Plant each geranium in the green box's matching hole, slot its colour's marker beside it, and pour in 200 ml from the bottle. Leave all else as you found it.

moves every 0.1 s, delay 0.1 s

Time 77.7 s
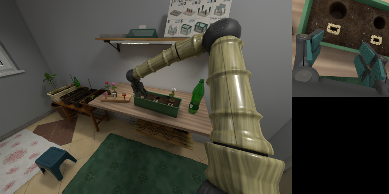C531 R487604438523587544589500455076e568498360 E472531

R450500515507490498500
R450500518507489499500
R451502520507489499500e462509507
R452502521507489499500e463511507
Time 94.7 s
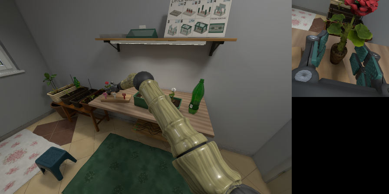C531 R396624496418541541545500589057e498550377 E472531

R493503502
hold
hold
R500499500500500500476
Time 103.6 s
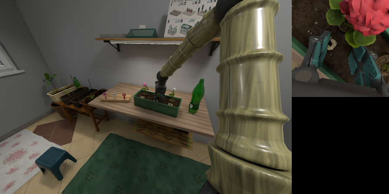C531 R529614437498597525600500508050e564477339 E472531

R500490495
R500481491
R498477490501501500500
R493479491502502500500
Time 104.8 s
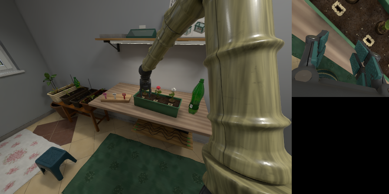C531 R496599427499595530600499503058e541468326 E472531

R449503512501500501500e462511510
R449504514502501501500e460513510
R448504514e463515511
R449504515
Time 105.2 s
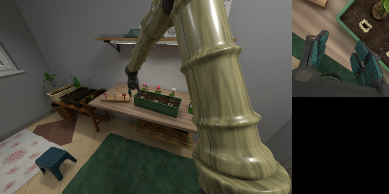C531 R476600432499595531600500503058e524473330 E472531

R451504515502500500500
R452504516502501500500
R451504515502501501500
R451505516502501501500
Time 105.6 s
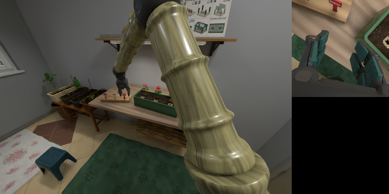C531 R451603440500595533600499501058e508481335 E472531

R450506516502501500500
R450505516503501500500e462528506
R450505516503501500500e463529505
R451505516503501501500
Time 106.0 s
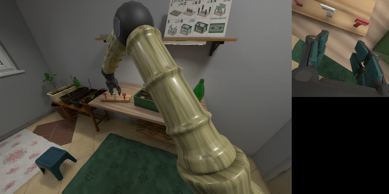C531 R428605446501594535600499499058e493492339 E472531

R451506517503502501500
R452506517503502500500
R452506517504501500500
R455506516504501500500
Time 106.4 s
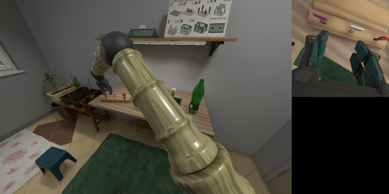C531 R409607452502593538600500497058e478508343 E472531

R464506514504502500500
R476506510504502500500
R488502505503501501500
R497499502502500501500
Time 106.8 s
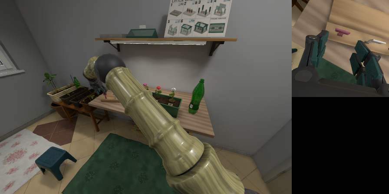C531 R392611458503591542600499494058e467525346 E472531

R500499500
hold
hold
R502499501
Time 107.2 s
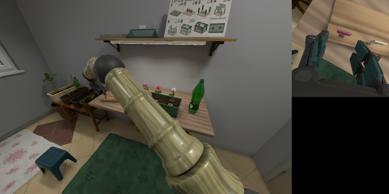C531 R392611458502590543600500494058e467525346 E472531

R503503503
R503511506500501500500
R502517508
R502519509
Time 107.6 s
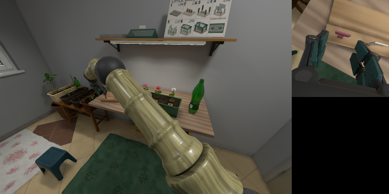C531 R393612460503590543600500493058e466527347 E472531

R501516508501500500500
R501513506
R500510505
R500509505
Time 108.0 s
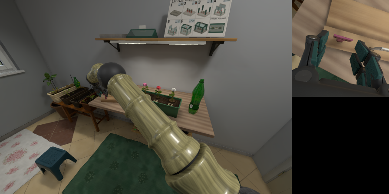C531 R393620463503590544600500493058e466533350 E472531

R501507503
hold
R500499500
R500499499500500500474
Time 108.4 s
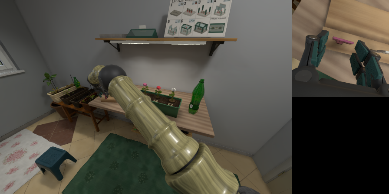C531 R393623465503590544600500493058e466536351 E472531

hold
hold
hold
hold
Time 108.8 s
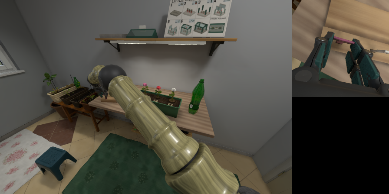C531 R393623465503590544600500493037e466536351 E472531

hold
R500491500
R500483500
R500479499500501500500
R503481498500502500500
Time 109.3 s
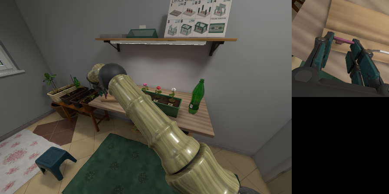C531 R394618465503590544600500493037e466534351 E472531

R513481493500504500500
R526478488500505500500
R536475483500504500500
R541476482499504500500e516452478
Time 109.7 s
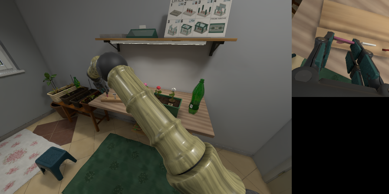C531 R401609461505590544599501487037e469523347 E472531

R543478482499503499500e517456479
R544480483499503499500
R545481485499503500500
R547482487499503500500
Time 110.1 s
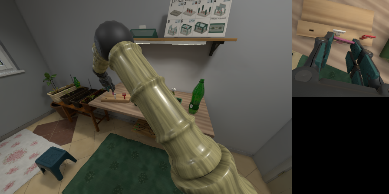C531 R421600454507590544598501483037e477502338 E472531

R548484489499504499500
R549486491499504499500
R550488494500504499500
R551491496500505500500e520480490
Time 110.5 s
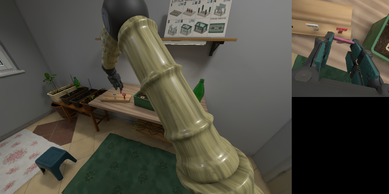C531 R442593450510590543597500478037e489488331 E472531

R550495496499506500500
R550499496499506499500
R551504498500506499500
R551507498500506500500
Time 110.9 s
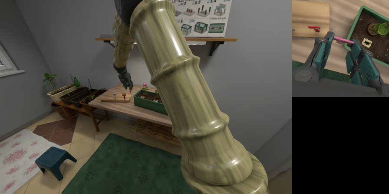C531 R462591448513590542596500471037e498481328 E472531

R549512498500507500500
R545514499500507499500
R534515499500506499500
R521514499500505499500e496504503
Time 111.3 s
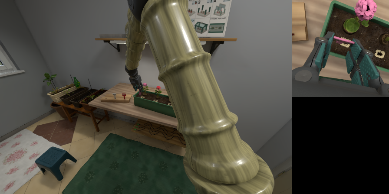C531 R485597448517590540592500460037e505478328 E472531

R510508500500503500500e494504502
Re497502500
R500499499
hold
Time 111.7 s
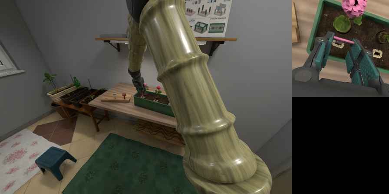C531 R489600448519590540590500457037e504479329 E472531

hold
R499502500
R500504500
R500505500
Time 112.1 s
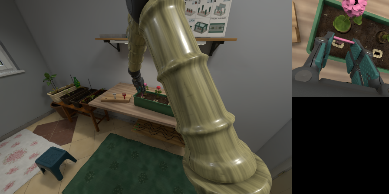C531 R489600448519590540590500457037e504479329 E472531

R500506499
R500506499
R499505500
R499506500
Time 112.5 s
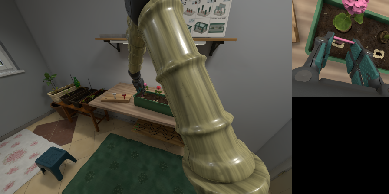C531 R489602448519590540590500457037e503480330 E472531

R500508500
R500509500
R500510500
R499512500
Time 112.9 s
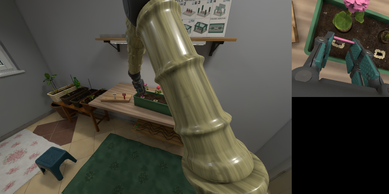C531 R489603448519589541590500457037e502480331 E472531

R499513501
R500513501
R500513501
R500513500
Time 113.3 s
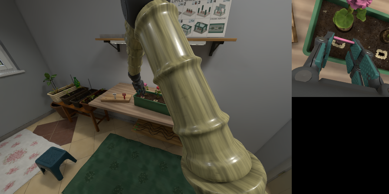C531 R489605448519589541590500457037e501481331 E472531

R500513500
R500513501
R500513501
R500513501
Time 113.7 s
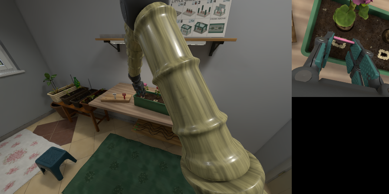C531 R489608448519589541590500457037e500482332 E472531

R500513500
R500513500
R500513501
R500514501
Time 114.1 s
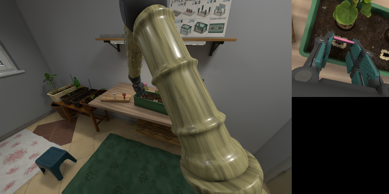C531 R489610448519589541590500457037e499483333 E472531

R500513500
R500511500
hold
hold
R500504501
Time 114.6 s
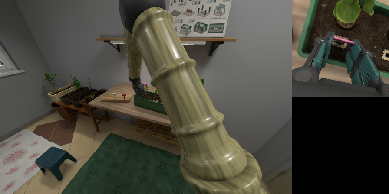C531 R489612448519589541590500457037e499484334 E472531

R500500501498501500521
hold
R499499500
hold
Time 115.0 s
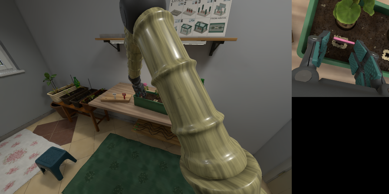C531 R490612448520590540590499456059e499484334 E472531

hold
hold
R498490496
R496481491500499500500
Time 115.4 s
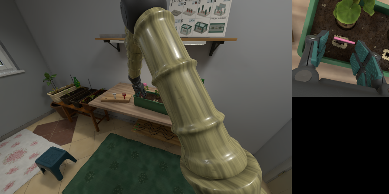C531 R489612448520590539590500456058e500484334 E472531

R493479490500498500500
R489483494500497500500
R476489500500493500500
R463493504500488500500
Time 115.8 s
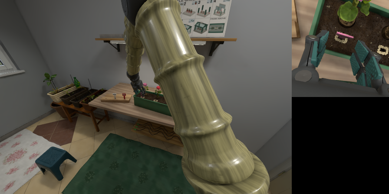C531 R487605445519590540591500458058e501479329 E472531

R457495507500487500500
R456499508500488501500e495508509
R455506511500489501500
R455511514500490500500
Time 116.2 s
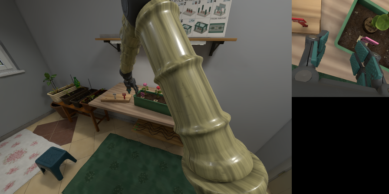C531 R468602447511590542597500476058e500481331 E472531

R455514515500490500500
R457514515501491501500
R466513512501493501500
R477511508500495501500
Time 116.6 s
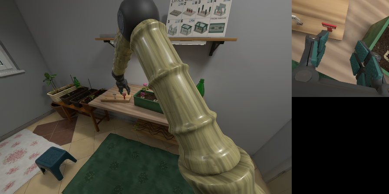C531 R449607453505590543600500490058e495490339 E472531

R489506505
R496501502
hold
hold
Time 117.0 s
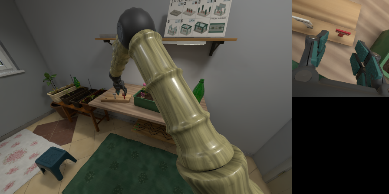C531 R442611456502590543600500495058e494495342 E472531

hold
R501500500
R502500500
hold
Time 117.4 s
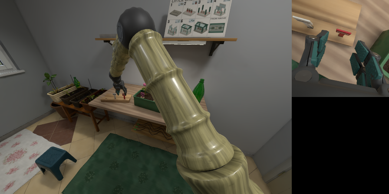C531 R442610456502590544600501495058e494495342 E472531

hold
hold
R500507503500499499500
R501515508
R501519510
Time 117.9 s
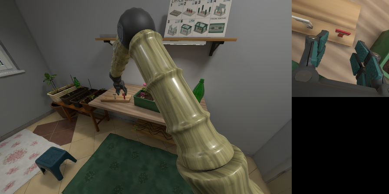C531 R443612456502590544600500495058e494496343 E472531

R500518509501500500500
R500514507
R500510505
R501510505
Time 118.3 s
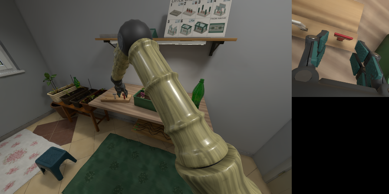C531 R443619460502590544600500495058e492501347 E472531

R500509505
hold
R500501500
R501499499500500500474
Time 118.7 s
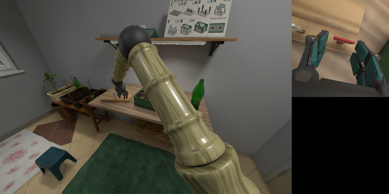C531 R443623462502590544600500495058e491504349 E472531

hold
hold
hold
hold
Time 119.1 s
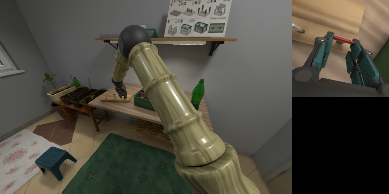C531 R443623462502590544600500495037e492504349 E472531

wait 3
R499500500
hold
R499500499
hold
hold
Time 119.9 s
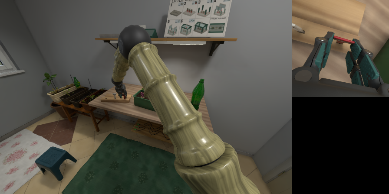C531 R443623462502590544600500495037e491504349 E472531

R499492500
R500484500e503492495
R501480499
R503479498500502500500
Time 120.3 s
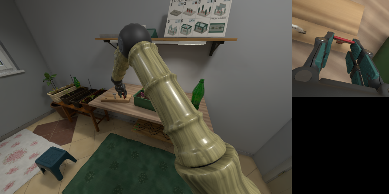C531 R443620462502590544600500495037e492502348 E472531

R511476494500504500500
R519472488500504500500
R526467483500504500500
R531466480499504500500
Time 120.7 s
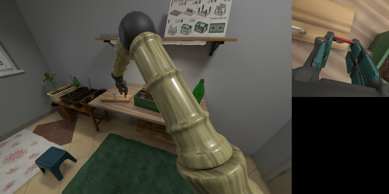C531 R448609459504590544600500491037e495495343 E472531

R534468479499504500500
R536471479499504500500
R539475478499504500500e520473474
R542480477499504499500e518475474
